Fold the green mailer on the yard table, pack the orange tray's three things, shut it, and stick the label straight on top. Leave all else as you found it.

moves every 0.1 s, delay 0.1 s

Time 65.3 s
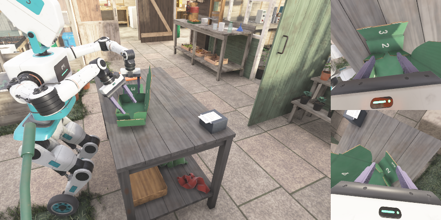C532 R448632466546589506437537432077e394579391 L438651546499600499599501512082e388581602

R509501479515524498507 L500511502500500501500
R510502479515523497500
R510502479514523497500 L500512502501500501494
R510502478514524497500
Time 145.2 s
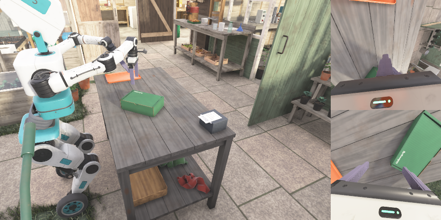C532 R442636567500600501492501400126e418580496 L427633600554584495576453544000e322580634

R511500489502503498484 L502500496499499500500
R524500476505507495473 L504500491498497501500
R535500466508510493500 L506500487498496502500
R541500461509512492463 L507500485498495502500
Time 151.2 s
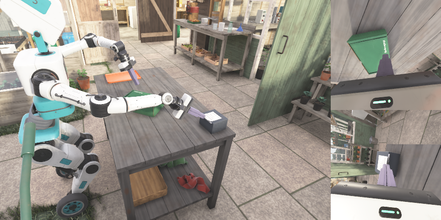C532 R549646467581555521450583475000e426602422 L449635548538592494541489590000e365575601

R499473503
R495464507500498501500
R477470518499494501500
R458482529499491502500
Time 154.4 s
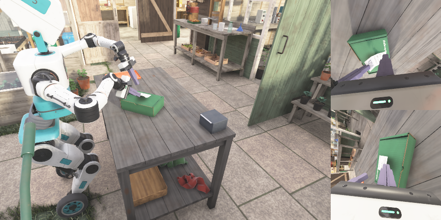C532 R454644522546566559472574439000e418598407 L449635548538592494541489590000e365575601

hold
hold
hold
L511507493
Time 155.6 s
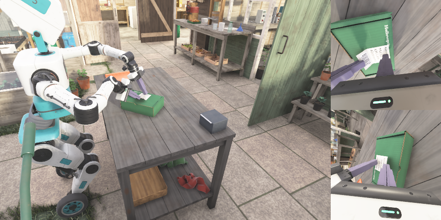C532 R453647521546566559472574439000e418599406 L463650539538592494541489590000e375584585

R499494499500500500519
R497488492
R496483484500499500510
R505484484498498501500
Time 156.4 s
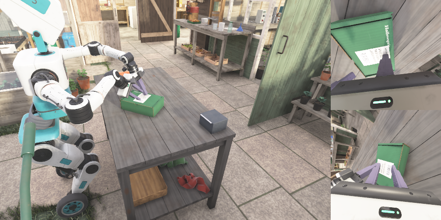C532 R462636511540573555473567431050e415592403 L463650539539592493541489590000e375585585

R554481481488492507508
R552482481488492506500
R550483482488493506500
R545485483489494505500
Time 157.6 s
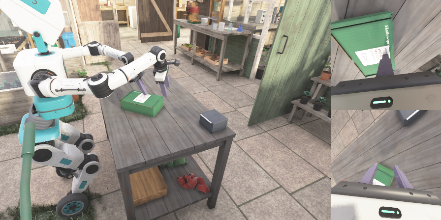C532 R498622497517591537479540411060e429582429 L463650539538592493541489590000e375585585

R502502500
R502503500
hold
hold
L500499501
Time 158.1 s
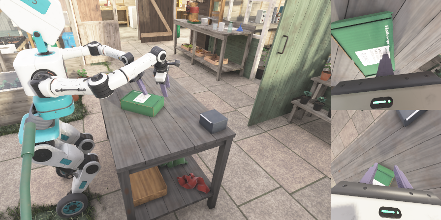C532 R498623497517591537479540411060e429582430 L463650539538592493541489590000e375585585

L500492499
L497491492
R500499500 L493496484
L491501481
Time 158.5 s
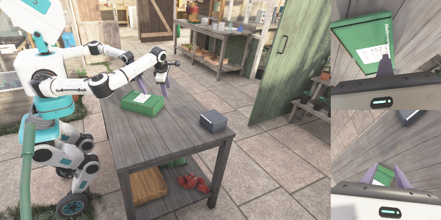C532 R499623497517591537479540411060e429582430 L462648536538592493541489590000e375583584

L492504482
L495508489
L498512496
L500509500
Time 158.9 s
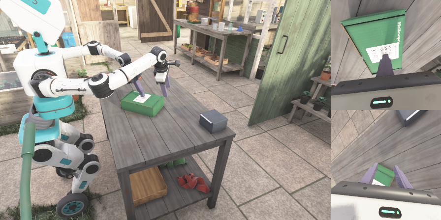C532 R499623497517591537479540411060e429582430 L459650530538592494541489590000e376583582

hold
L500506500
L500505500
L500502500
L500497500
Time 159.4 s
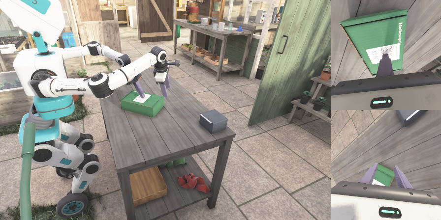C532 R499623497517591537479540411060e429582430 L459651530538592494541489590000e376584582

L500493500
L499491498
L496495492
L493499484
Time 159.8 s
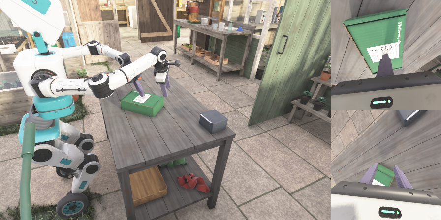C532 R499623497517591537479540411060e429582430 L459648530538592493541489590000e376583582

L492501481
L493504482
L495509489
L498513496
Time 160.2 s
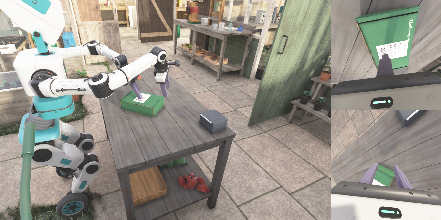C532 R499623497517591537479540411060e429582430 L455650522538592494541489590000e376582579

L500509500
hold
hold
L499488501500500501522e498489500
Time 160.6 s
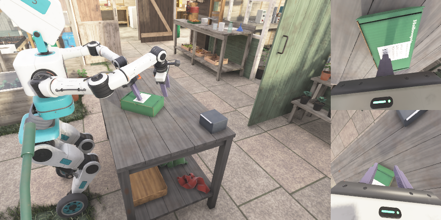C532 R498623497517591537479540411060e429582430 L455651522538592494541489590000e377583579

L494472503500501501540e496481504
L479464510503505503540
L461468517505508506540
L453472521506510508540
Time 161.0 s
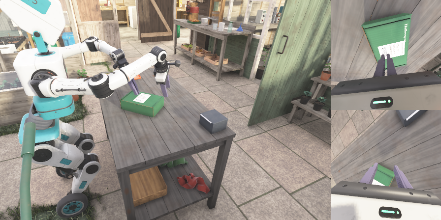C532 R499623497517591537479540411060e429582430 L449640525535594495546488588018e375576582

L449475523507511508540
L449476523507512509532
L451477523507511509500
L457480520506509508500
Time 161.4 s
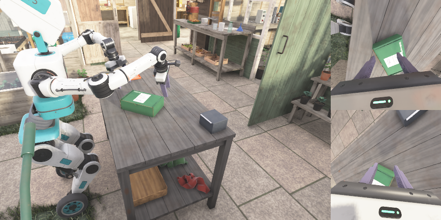C532 R499623497517591537479540411060e429582430 L425627536523597500563485576080e365565596

L466484515505507506500
L481492508503504504500
L494498503
hold
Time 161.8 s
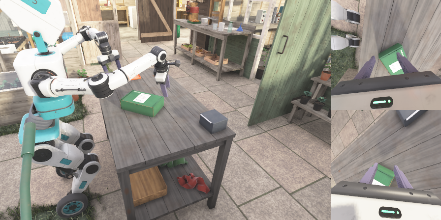C532 R499623497517591537479540411060e429582430 L415623540518598503569485571080e361563600

L500500500
hold
hold
hold
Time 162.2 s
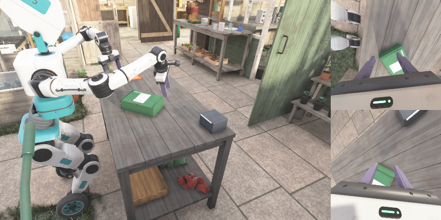C532 R499623497517591537479540411060e429582430 L415623540517598503569486571080e361563600

hold
hold
hold
hold
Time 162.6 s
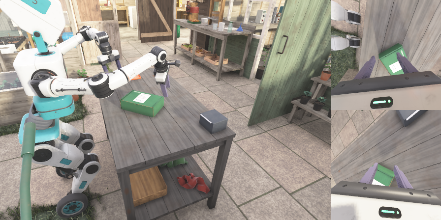C532 R499623497517591537479540411060e429582430 L415623540517598503569486571080e361563600

done
